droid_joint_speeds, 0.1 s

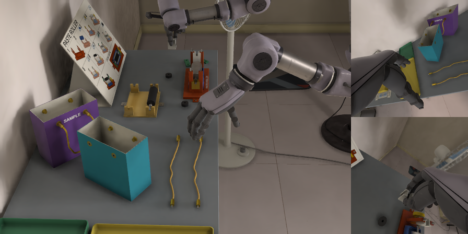R joints 2 16 82 -19 -97 109, 363 -489 137, 1 0 -100, -37 -93 0, 14, tips 15 31 124, 22 60 125, 5 61 125, -12 43 56, -28 40 51. L joints -12 18 131 12 -81 12, 400 320 287, 0 0 -100, -100 0 0, 96, tips 15 12 123, 26 -105 124, 5 -106 125, -16 -106 122, -40 -102 103. Torso joints 663. Base. Camera 673 1323 1041, -14 -81 -57, -98 19 -3

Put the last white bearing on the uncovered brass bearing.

[-0.01, 0.04, 0.23, 0.03, -0.20, -0.07, 0.99, 0.000, 0.000, 0.000, 0.000, 0.000, 0.000, 0.000, 0.000, 0.000, 0.000, 0.000, 0.000, 0.000, 0.000, 0.000, 0.00, 0.01, 0.00, 0.00, 0.00, 0.00, 0.00, 0.000, 0.000, 0.000, 0.000, 0.000, 0.000, 0.000, 0.000, 0.000, 0.000, 0.000, 0.000, 0.000, 0.000, 0.000, 0.000, 0.000, 0.000, 0.00]
